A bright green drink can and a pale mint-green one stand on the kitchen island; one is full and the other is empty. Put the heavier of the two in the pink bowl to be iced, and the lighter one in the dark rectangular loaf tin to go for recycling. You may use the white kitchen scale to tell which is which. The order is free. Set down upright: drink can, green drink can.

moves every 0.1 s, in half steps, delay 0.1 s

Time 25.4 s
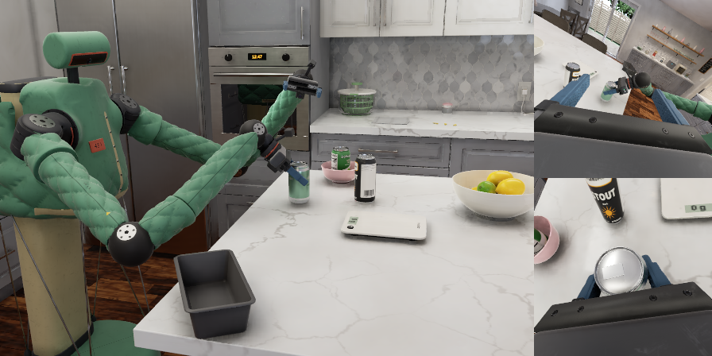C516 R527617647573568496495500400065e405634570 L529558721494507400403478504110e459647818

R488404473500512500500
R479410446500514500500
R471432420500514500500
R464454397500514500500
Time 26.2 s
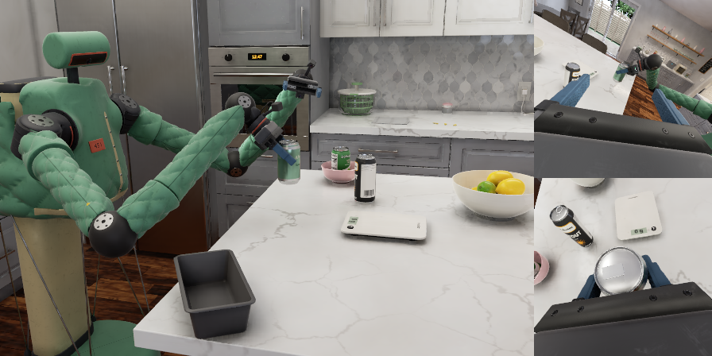C516 R517595617571568483477500403065e398622557 L529558721494507400403478504110e459647818

R461492389500514500500
R462494392500514500500
R461494389500514500500
R460496391500514500500
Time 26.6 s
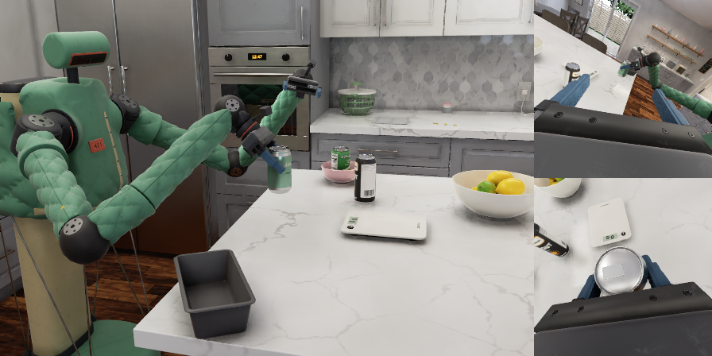C516 R508594591569568475466500406065e380621544 L529558721494507400403478504110e459647818

R462494392500516500500
R463494390500516500500
R463494395500514500500
R460492391498514499500
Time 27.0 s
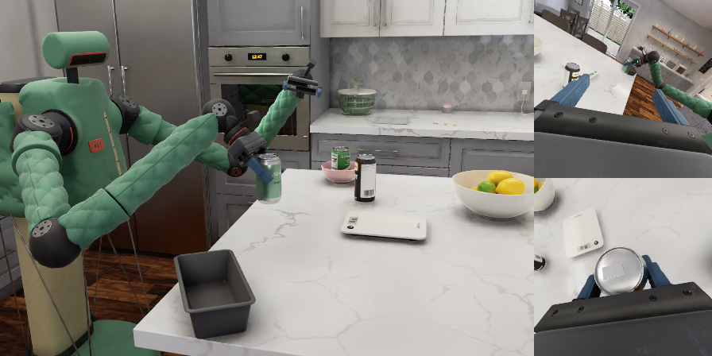C516 R502594571566568469458500409065e370619538 L529558721494507400403478504110e459647818

R458494390498514499500
R460494391500514500500
R461494389500516500500
R461494394500514500500 L499498502
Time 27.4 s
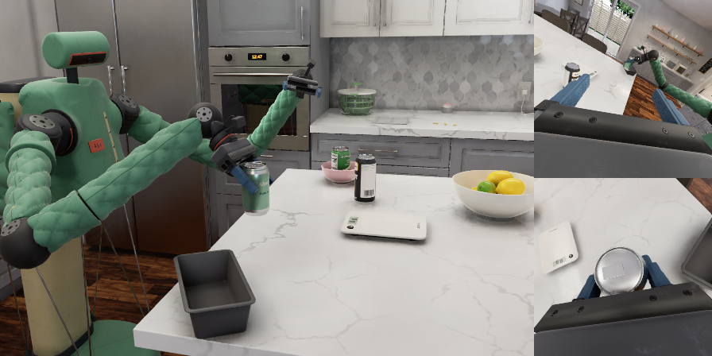C516 R494593547563568462449500414065e356616532 L529558721494507400403478504110e459647818

R462494392500514500500
R461494394500514500500
R461492394498514499500
R461492394498514499500
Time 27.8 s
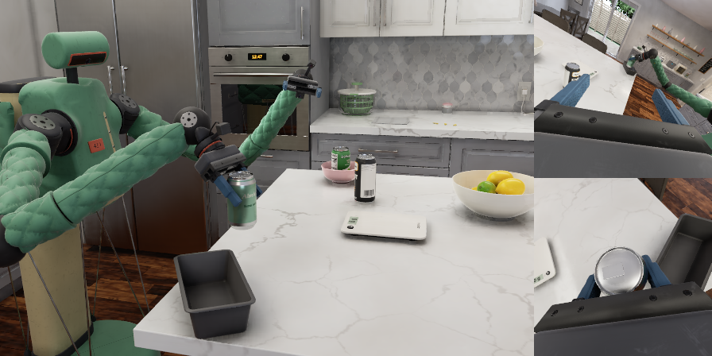C516 R485592522558568456439500420065e342612527 L529558720494507400403478504110e459647818

R459494393500516500500
R460494396500516500500
R461496398500514500500
R464504402497512501500
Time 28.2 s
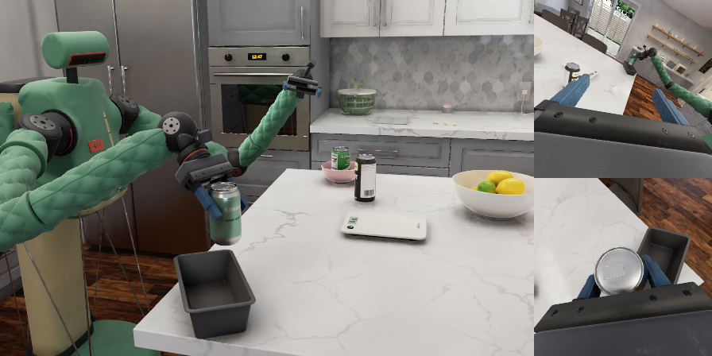C516 R478592501554568450432500427065e335609525 L529558720494507400403478504110e459647818

R469516415498512499500
R477526441500510500500
R486530469500506500500
R492518488
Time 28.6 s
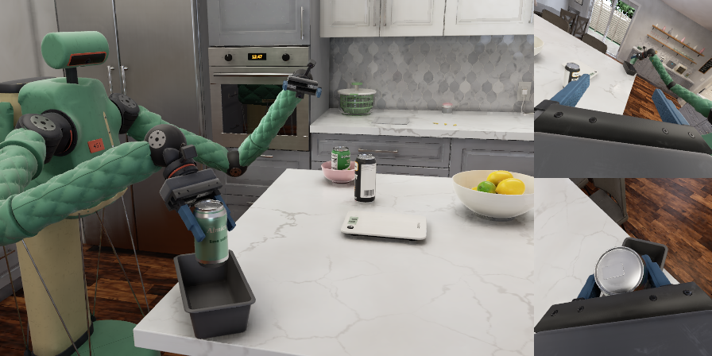C516 R472597485550568447427500432065e329608524 L529558720494507400403478504110e459647818

hold
R498496504
hold
hold
hold
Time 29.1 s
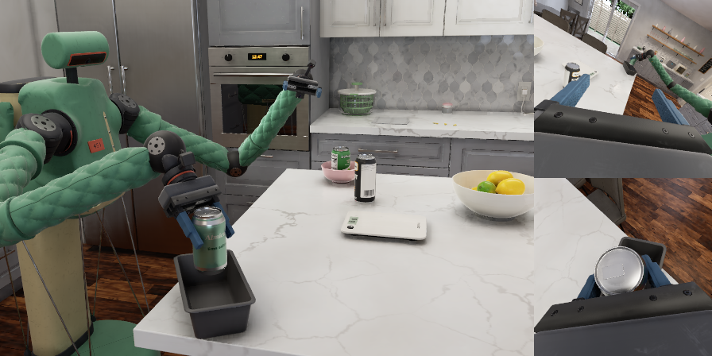C516 R472599484549568446426500432065e327608524 L529558720494507400403478504110e459647818

R498496504
R499496506
hold
R499494506
hold
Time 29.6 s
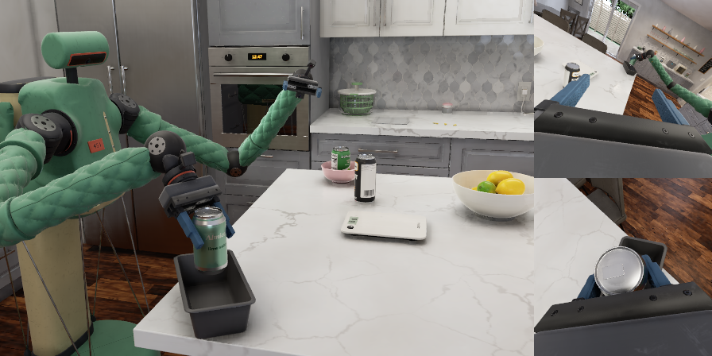C516 R472599485549568446426500432065e327609524 L529558720494507400403478504110e459647818

hold
R497520501
R497544501
R497560501
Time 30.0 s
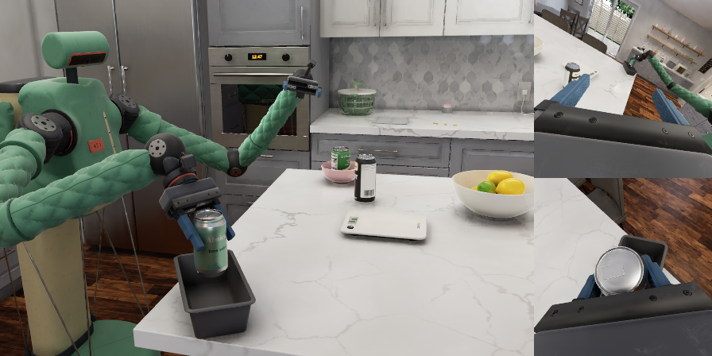C516 R472604485549568446426500432065e326610524 L529558721494507400403478504110e459647818

R497562501
R497556503
R497546503
R497530503
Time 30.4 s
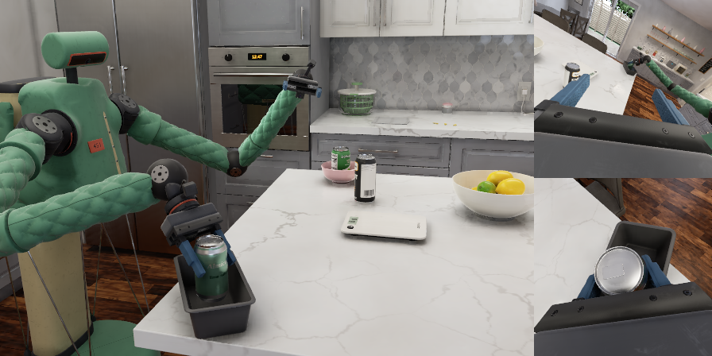C516 R472615485549568446426500432065e323612524 L529558720494507400403478504110e459647818

R499518502
R499508502
hold
hold
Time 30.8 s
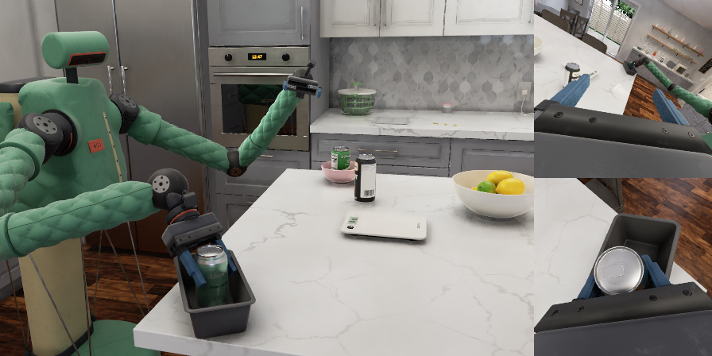C516 R472619485549568446426500432065e322613525 L529558721494507400403478504110e459647818

R497498503500500500515
hold
hold
R499496502
R494484508
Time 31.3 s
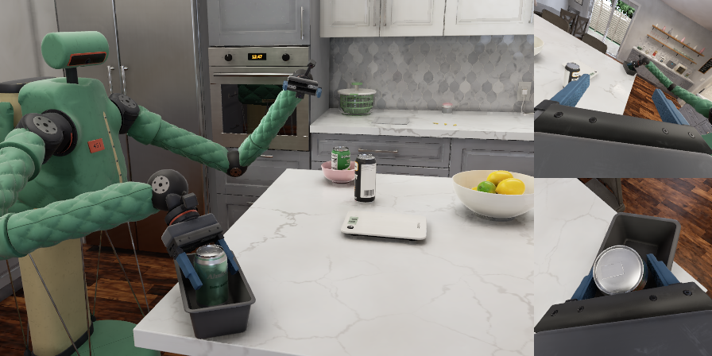C516 R472620485549568446426500432080e322613525 L529558720494507400403478504110e459647818

R485464517
R473442529
R464424540
R457412546
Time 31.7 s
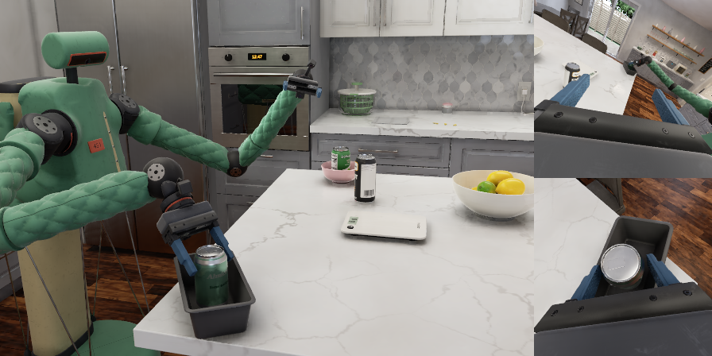C516 R468612489549568446426500432080e320611524 L529558720494507400403478504110e459647818

R456408548
R459412545
R464422540
R470434532
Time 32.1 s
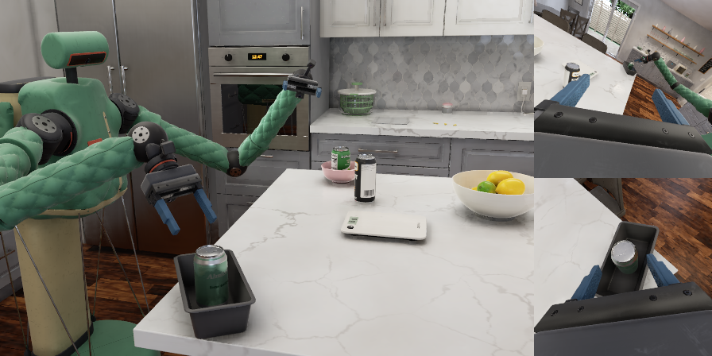C516 R460594498550568446426500432080e315604523 L529558721494507400403478504110e459647818

R477448527
R484466519
R491484509
hold
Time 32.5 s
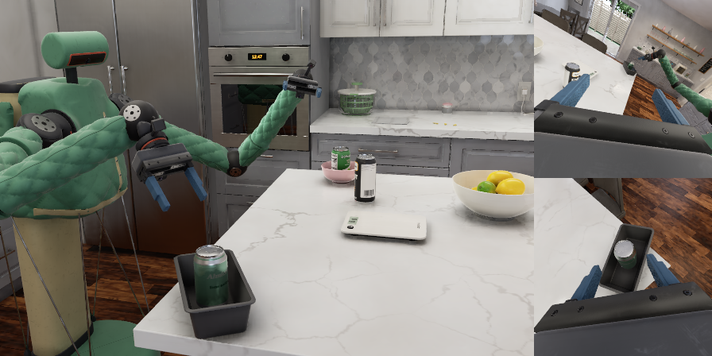C516 R455585503549568446426500432080e314601522 L529558720494507400403478504110e459647818

hold
hold
hold
hold
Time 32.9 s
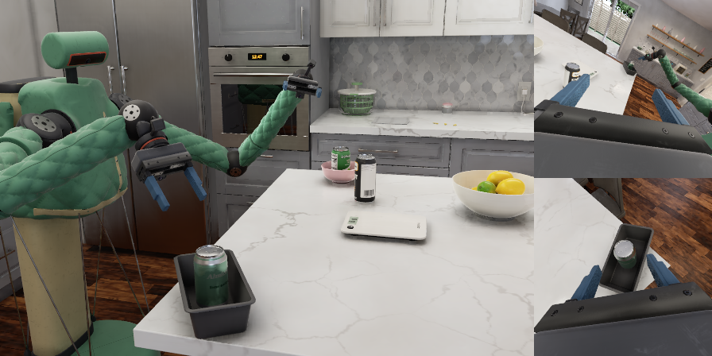C516 R455586502549568446426500432080e314601522 L529558720494507400403478504110e459647818

hold
hold
hold
hold
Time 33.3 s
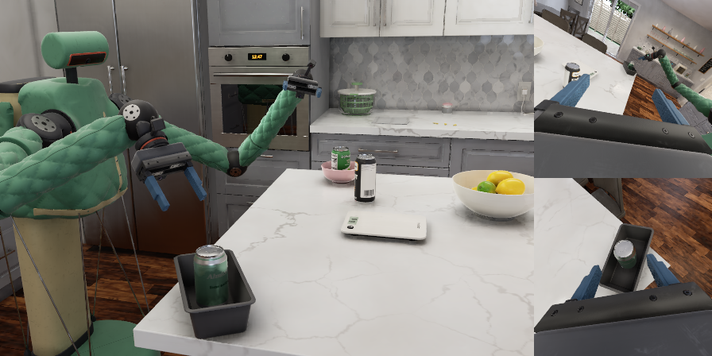C516 R455586502549568446426500432080e314601522 L529558720494507400403478504110e459647818

done
